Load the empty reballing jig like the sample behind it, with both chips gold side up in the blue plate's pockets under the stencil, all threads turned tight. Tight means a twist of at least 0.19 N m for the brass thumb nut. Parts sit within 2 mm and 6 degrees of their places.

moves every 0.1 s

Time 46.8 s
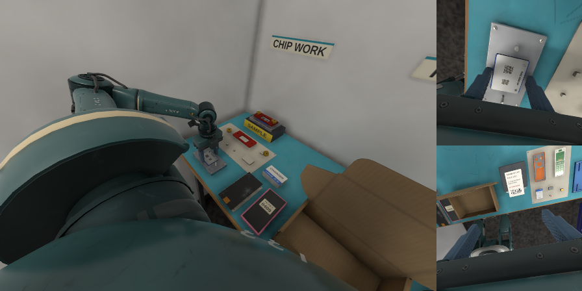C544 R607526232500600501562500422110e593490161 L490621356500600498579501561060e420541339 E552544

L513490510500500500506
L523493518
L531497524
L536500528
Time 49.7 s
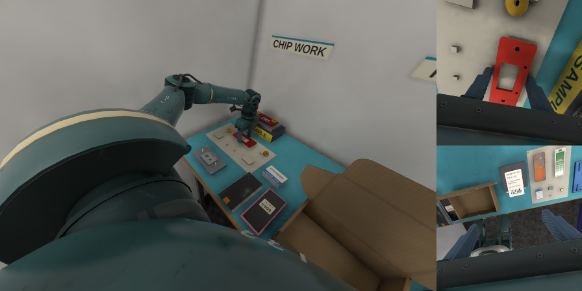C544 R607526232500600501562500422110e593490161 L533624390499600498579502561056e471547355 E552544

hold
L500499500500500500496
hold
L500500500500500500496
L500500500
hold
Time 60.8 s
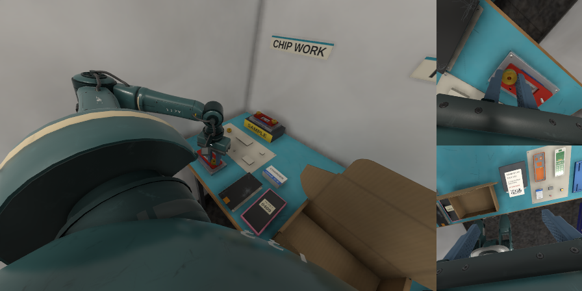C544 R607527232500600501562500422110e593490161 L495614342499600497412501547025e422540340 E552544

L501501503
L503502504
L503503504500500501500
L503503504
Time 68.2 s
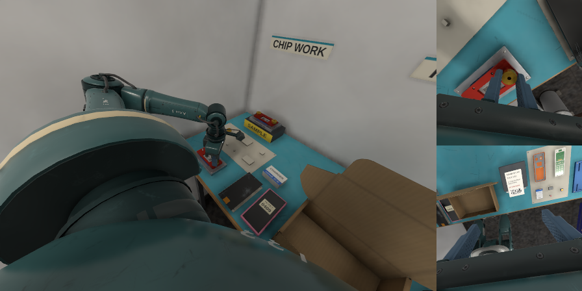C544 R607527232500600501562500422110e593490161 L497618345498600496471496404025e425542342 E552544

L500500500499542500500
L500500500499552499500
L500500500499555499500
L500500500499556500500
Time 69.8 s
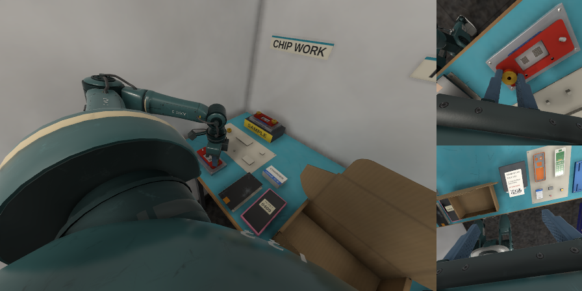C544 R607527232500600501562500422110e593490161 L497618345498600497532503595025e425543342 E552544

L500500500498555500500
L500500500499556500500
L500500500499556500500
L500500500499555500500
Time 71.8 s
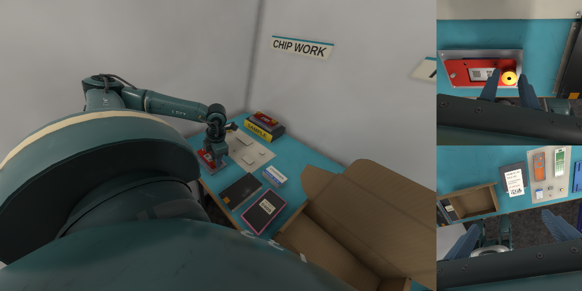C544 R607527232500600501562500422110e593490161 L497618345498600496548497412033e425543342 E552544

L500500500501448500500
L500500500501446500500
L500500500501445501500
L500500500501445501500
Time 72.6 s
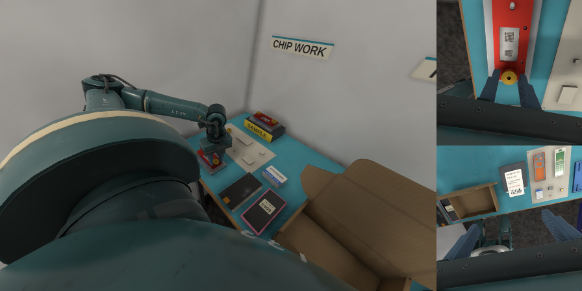C544 R607527232500600501562500422110e593490161 L497618345499600497589503545033e425543342 E552544

L499500500501445501500
L500500500501445501500
L500500500501445500500
L500500500501445500500
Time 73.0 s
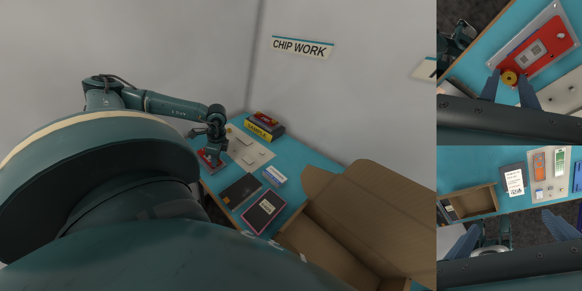C544 R607527232500600501562500422110e593490161 L497618345498600497518504598033e425543342 E552544

L500500500501444501500
L500500500501444501500
L500500500502445500500
L500500499502445500500
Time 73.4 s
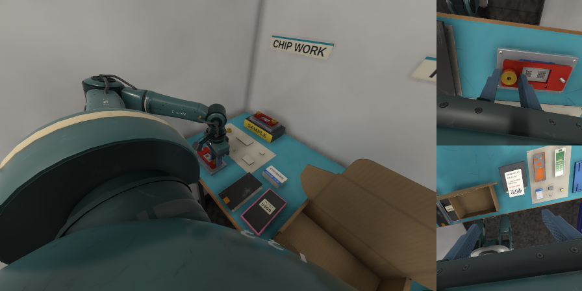C544 R607527232500600501562500422110e593490161 L497618345498600497440501580033e425543342 E552544

L500500500501445501500
L500500500501445501500
L500500500501445500500
L500500500501445500500
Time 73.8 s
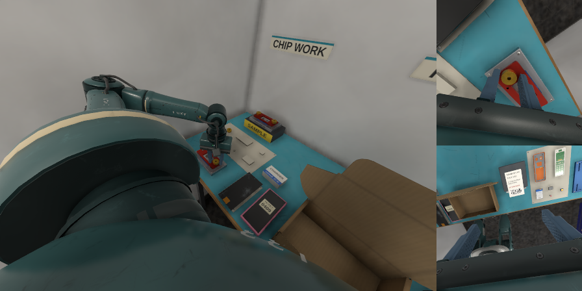C544 R607527232500600501562500422110e593490161 L497618345498600496402498521033e425543342 E552544

L500500500501444500500
L500500500501444501500
L500500500501445501500
L500500500501445500500
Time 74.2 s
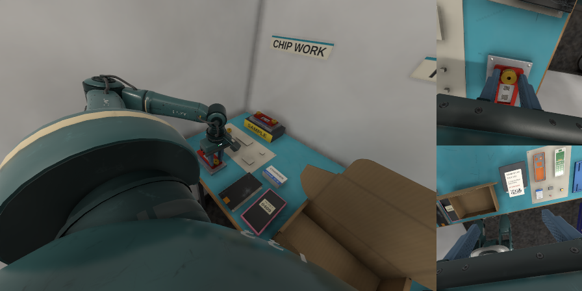C544 R607527232500600501562500422110e593490161 L497618345498600496425496435033e425543342 E552544

L500500500501445500500
L500500500501449500489
L500500499501468501500
L500500499500493501500
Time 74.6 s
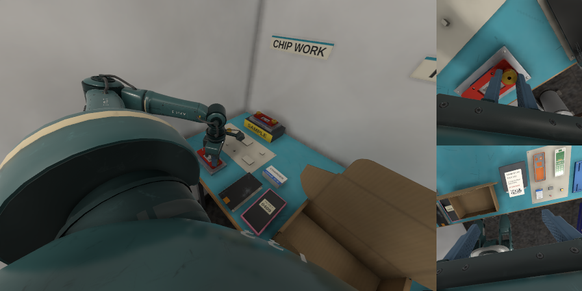C544 R607527232500600500562500422110e593490161 L497618345498600496473496404025e425543342 E552544

L500500499499522500500
L500500499499543499500
L500500499499552500500
L500500499498555500500
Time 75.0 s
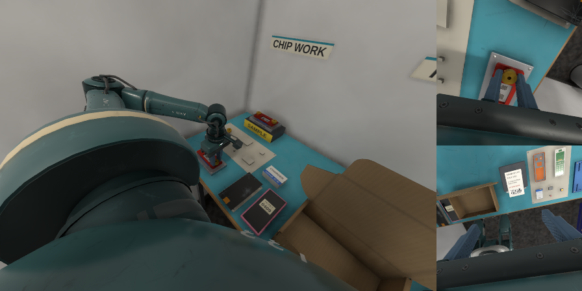C544 R607527232500600500562500422110e593490161 L497618345498600497423496437025e425543342 E552544

L500500499498556500500
L500500499498556500500
L499500499499555500500
L499500499499555500500
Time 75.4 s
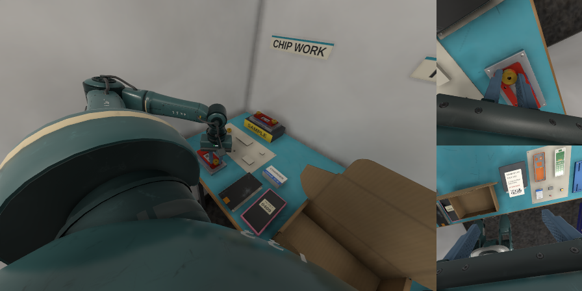C544 R607527232500600500562500422110e592490161 L497618345498600497401498514025e425544342 E552544

L499500499498556500500
L500500499498556500500
L500500499498556499500
L499500499498556499500
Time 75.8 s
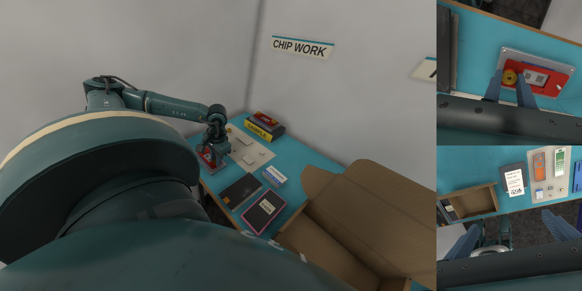C544 R607527232500600500562500422110e593490161 L497618345498600497443501582025e425544342 E552544

L499500499499555500500
L499500500499555500500
L499500500498555500500
L499500500498555500500
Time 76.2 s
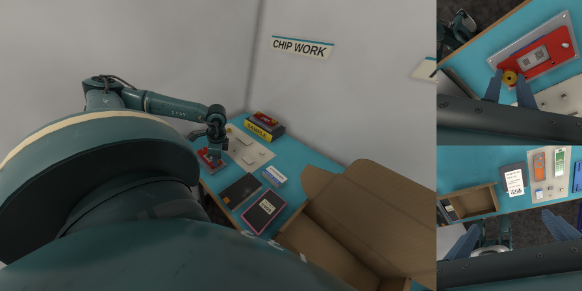C544 R607527232500600501562500422110e592490161 L497618345498600497521503598025e425543342 E552544

L499500500499556500500
L500500500499556500500
L500501500499555500500
L500501500498555500500
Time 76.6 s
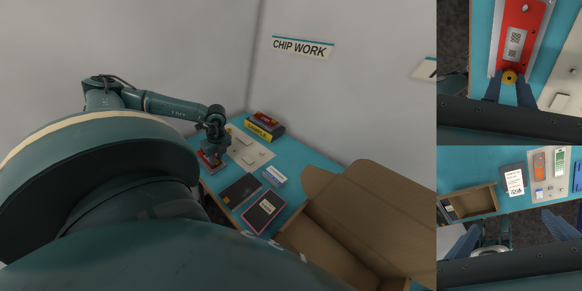C544 R607527232500600501562500422110e593490161 L497618345499600497586502551025e425543342 E552544

L500501500498555500500
L500500500499555500500
L500500500499556500500
L500500500499556500500
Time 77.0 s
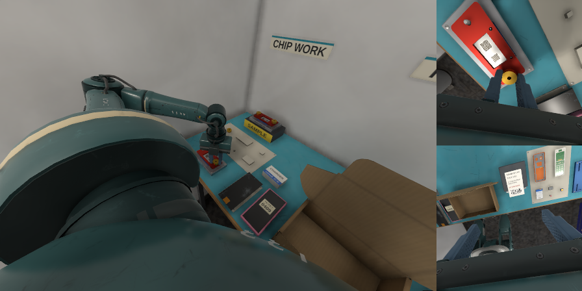C544 R607527232500600501562500422110e593490161 L497618345498600497596500471025e425543342 E552544

L500501499499555500500
L500501499499555499500
L500501499498556499500
L500500499498552500500
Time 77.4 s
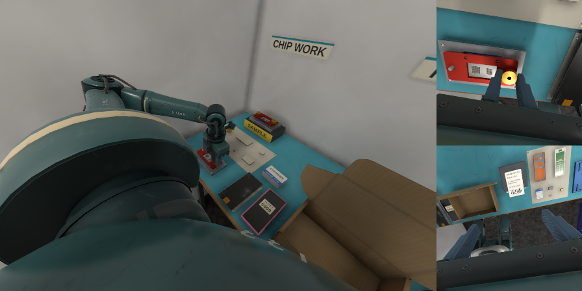C544 R607527232500600501562500422110e593490161 L497618345499600496544497410025e425543342 E552544

L500500499499533500500
hold
hold
hold
L500500499499499500510
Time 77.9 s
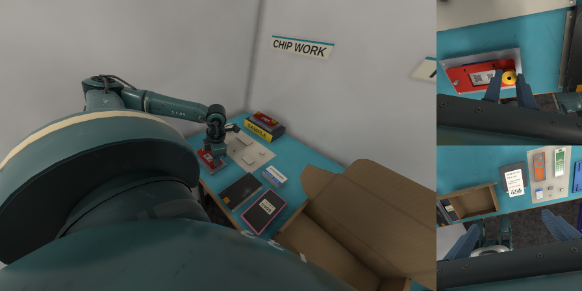C544 R607527232500600500562500422110e593490161 L497618345499600497526497404025e425543342 E552544

L500500499499494500508
L500500500500476500500
L500500501501458500500
L500500501501448501500
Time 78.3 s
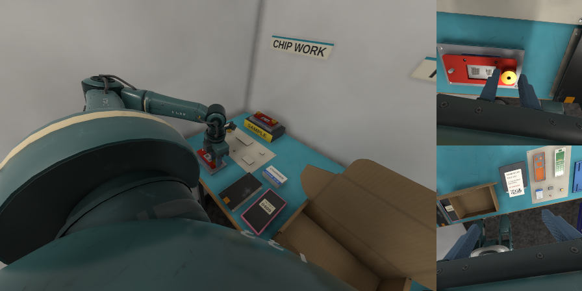C544 R607527232500600501562500422110e593490161 L497618345499600496548497413033e425543342 E552544

L500500500501445501500
L500500500501445500500
L500500500502445500500
L500500500501444500500
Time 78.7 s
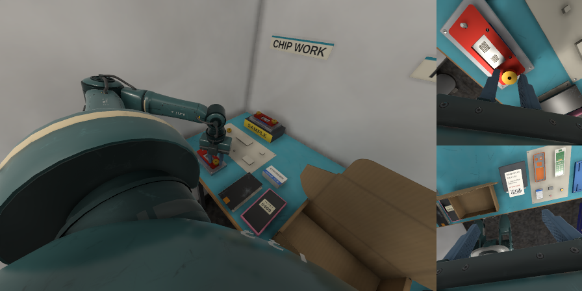C544 R607527232500600501562500422110e593490161 L497618345499600497599501485033e425543342 E552544

L500500500501445500500
L500500501501445501500
L500500500501445501500
L500500500501445500500
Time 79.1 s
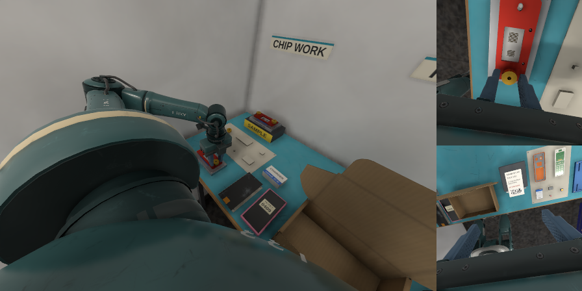C544 R607527232500600501562500422110e593490161 L497618345498600497578503562033e425544342 E552544

L500500500501445500500
L500500500501444500500
L500500500501444501500
L500500500501445501500
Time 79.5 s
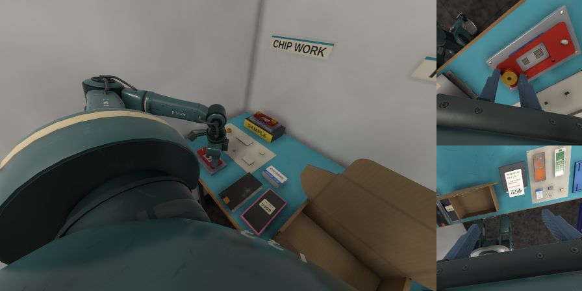C544 R607527232500600501562500422110e593490161 L497618345498600497508503600033e425544342 E552544

L500500500501445500500
L500500500502445500500
L500500500502445501500
L500500499501445501500
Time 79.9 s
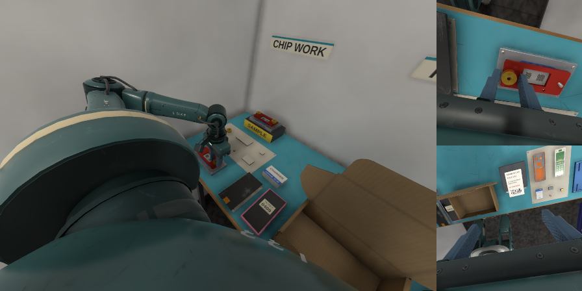C544 R607527232500600501562500422110e593490161 L497618345497600497432501574033e425544342 E552544

L500500500501445500500
L499500500501444500500
L499500500501444500500
L500500500501445501500
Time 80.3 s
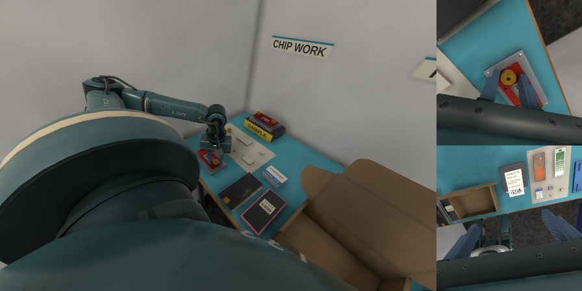C544 R607527232500600501562500422110e593490161 L497618345498600496400498500033e425544342 E552544

L501500500501445501500
L501500500501445500500
L500500500501445500500
L500500500501445501500
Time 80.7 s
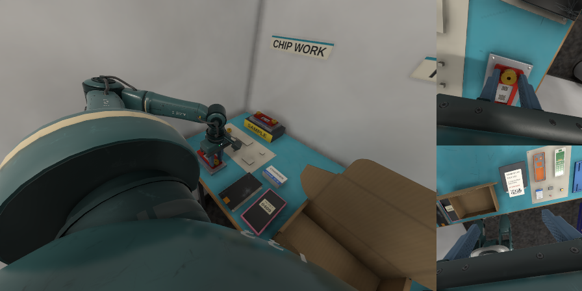C544 R607527232500600501562500422110e593490161 L497618345498600496425496434033e425544342 E552544

L500500500501448501489
L500500500501468500500
L500500500500494500500
L499500499499522500500
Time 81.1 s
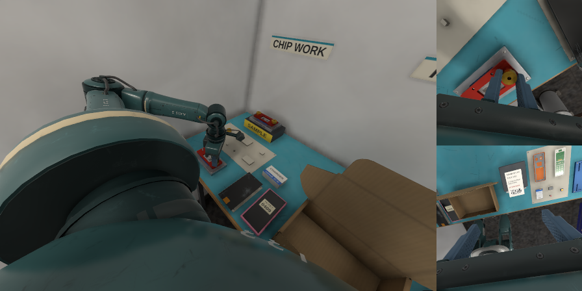C544 R607527232500600500562500422110e593490161 L497618345498600496473496404025e425544342 E552544

L499500499499542500500
L499500499499552500500
L499500499499555500500
L499500499499556500500
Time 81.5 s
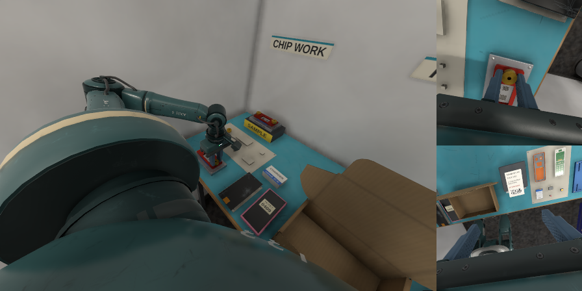C544 R607527232500600500562500422110e593490161 L497618345498600496417496445025e425544342 E552544

L499500499498556500500
L499500499498556500500
L499500499499556500500
L499500499499556500500
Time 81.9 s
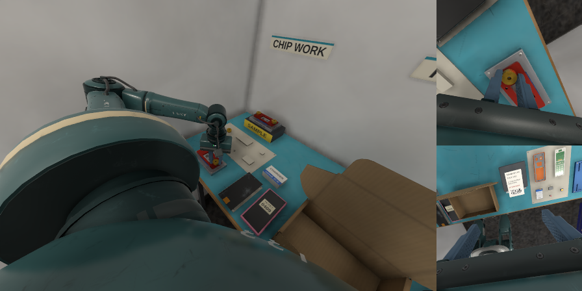C544 R607527232500600500562500422110e592490161 L497618345498600497403499524025e425544342 E552544

L499500499498556500500
L499500499498556500500
L499500499499556500500
L499500499499556500500
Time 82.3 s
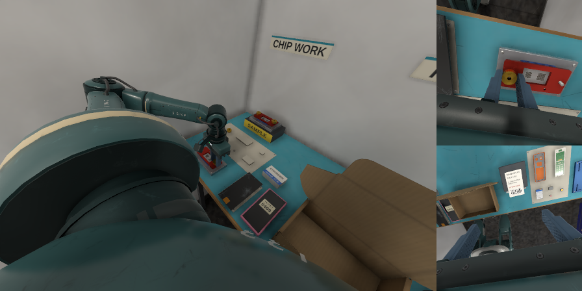C544 R607527232500600500562500422110e593490161 L497618345498600497452501588025e425544342 E552544

L499500499498556500500
L499500499498556500500
L499500499498556500500
L499500499498556500500
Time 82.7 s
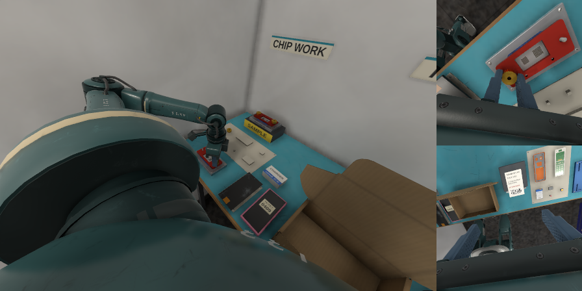C544 R607527232500600500562500422110e593490161 L497618345499600498531503595025e425544342 E552544

L500500499498555500500
L500500499498555500500
L500500499499556500500
L499500499499556500500
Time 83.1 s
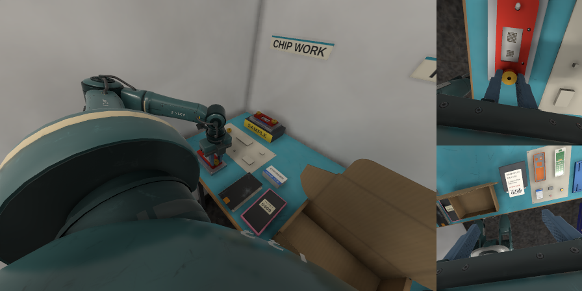C544 R607527232500600500562500422110e593490161 L497618345499600497591502542025e425543342 E552544

L499500499499556500500
L500500499498555500500
L500500499498555501500
L500500499499555500500
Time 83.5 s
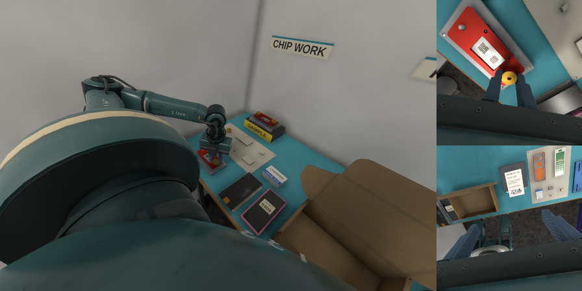C544 R607527232500600500562500422110e593490161 L497618345499600497592500462025e425544342 E552544

L499500499499556500500
L499500499498556500500
L499500499498551500500
L499500499499532500500
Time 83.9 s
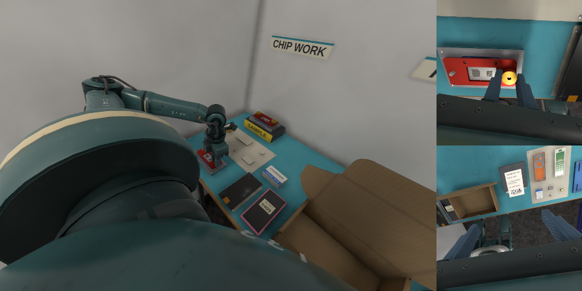C544 R607527232500600500562500422110e592490161 L497618345499600496537497407025e425544342 E552544

L499500499499512500500
hold
hold
L499500499500499500510
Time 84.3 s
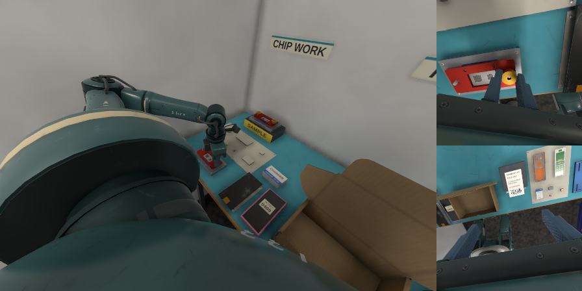C544 R607527232500600500562500422110e592490161 L497618345499600496527497404025e425543342 E552544

L499500499500495500508
L500500500500478501500
L501500500500460501500
L501500500501452500500
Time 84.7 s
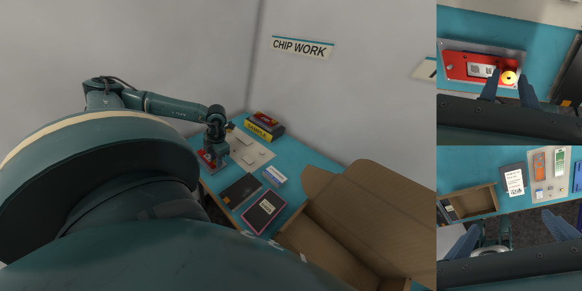C544 R607527232500600500562500422110e593490161 L497619345499600496562498422033e425544342 E552544

L500500500501450500500
L499500501501449500500
L500500501501449501500
L500500500501449501500
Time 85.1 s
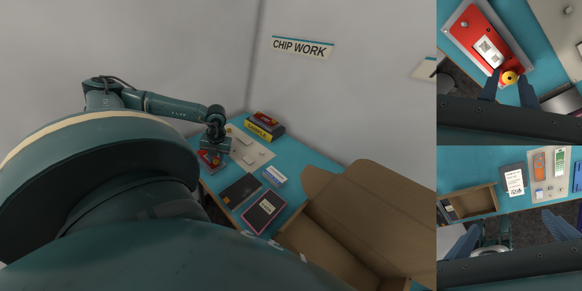C544 R607527232500600501562500422110e593490161 L497619345498600496599501485033e425544342 E552544

L500500500501449500500
L500500500501449500500
L500500500501448500500
L500500500501448500500
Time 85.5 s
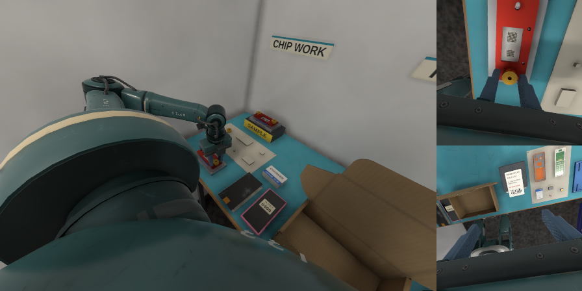C544 R607527232500600501562500422110e593490161 L497619345499600497581503558033e425544342 E552544

L500500500501449501500
L500500500501449501500
L500500500501449500500
L500500500501449500500
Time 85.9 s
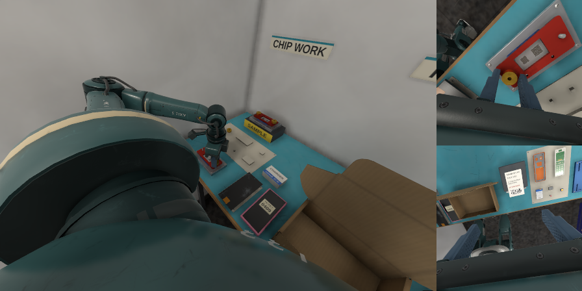C544 R607527232500600501562500422110e593490161 L497619345498600497528504596033e425544342 E552544

L500500500501449500500
L500500500501449501500
L500500500501449501500
L500500500501449500500
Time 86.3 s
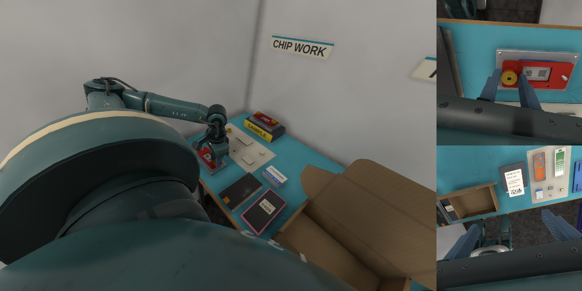C544 R607527232500600501562500422110e593490161 L497618345498600496454502589033e425545342 E552544

L499500500501449500500
L500500499501449501500
L500500500501452501489
L500500500501471500500
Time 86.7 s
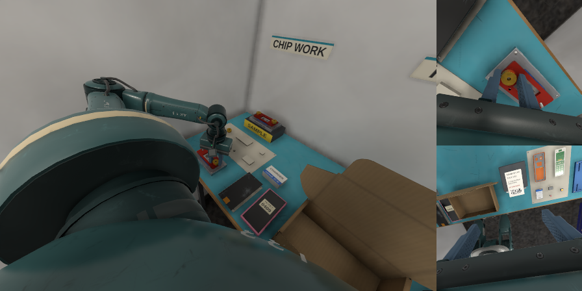C544 R607527232500600501562500422110e593490161 L497619345498600496404499529026e425545342 E552544

L500500500501495500500
L500500500500521500500
L500500500499541500500
L500500500499551500500
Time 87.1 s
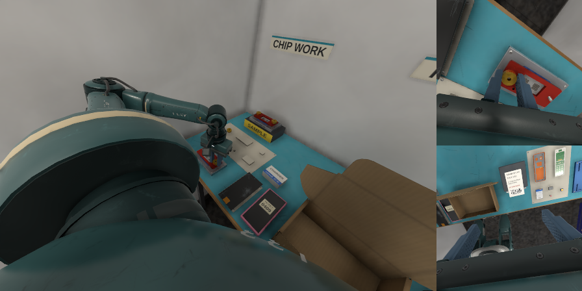C544 R607527232500600501562500422110e593490161 L497619345498600497422500563025e425545342 E552544

L500500500499553500500
L500500500499554500500
L500500500498554499500
L500500500498554499500
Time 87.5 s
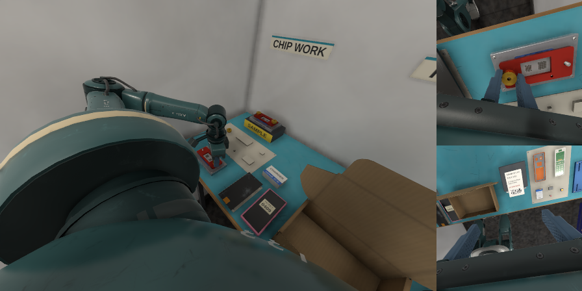C544 R607527232500600501562500422110e593490161 L497619345498600497490503600025e425544342 E552544

L500500500498554500500
L501500499499554500500
L501500499498554500500
L500500499498554500500
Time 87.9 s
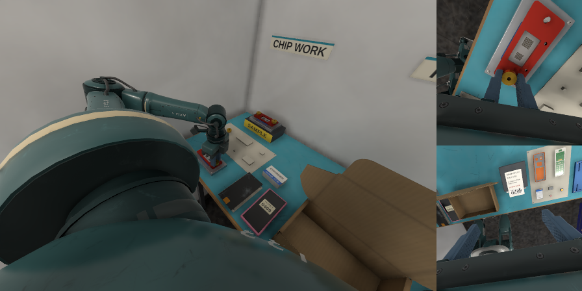C544 R607526232500600500562500422110e593490161 L497619345498600497565503576025e425544342 E552544

L500500499498554499500
L500500499498554500500
L500500498499554500500
L500500498499554500500
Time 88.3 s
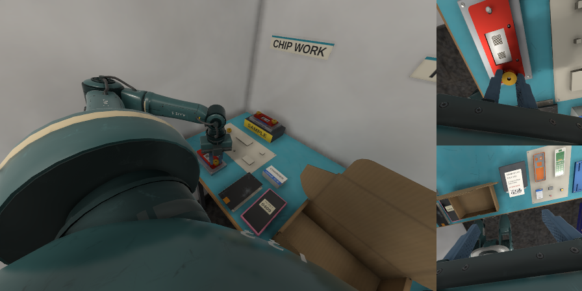C544 R607527232500600500562500422110e593490161 L497619345499600498600501506025e425544342 E552544

L500500498498554500500
L500500498498554500500
L499500498498554500500
L499500498498554500500
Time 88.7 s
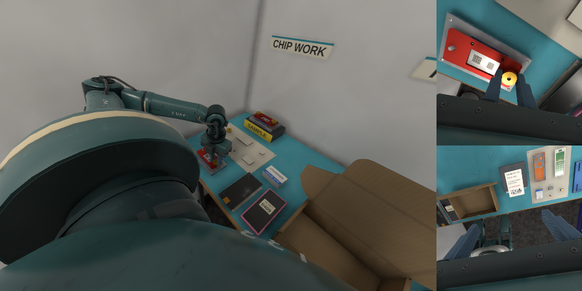C544 R607527232500600500562500422110e592490161 L497619345499600497574499433025e425544342 E552544

L499500498498550500500
L499500498499532500500
hold
L499500499499502501500
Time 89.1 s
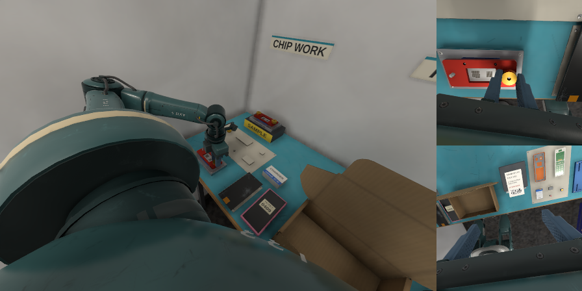C544 R607527232500600500562500422110e592490161 L497619345499600497543497410025e425544342 E552544

hold
hold
L499500499500499500510
hold
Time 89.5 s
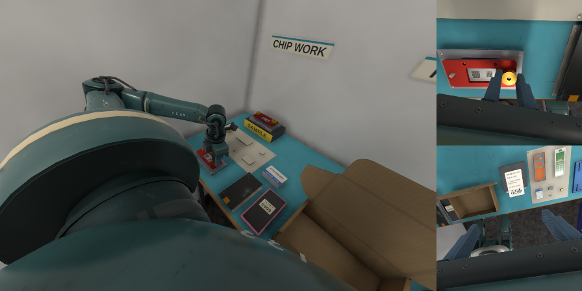C544 R607527232500600500562500422110e593490161 L497619345499600497543497410025e425544342 E552544

hold
hold
hold
hold
hold
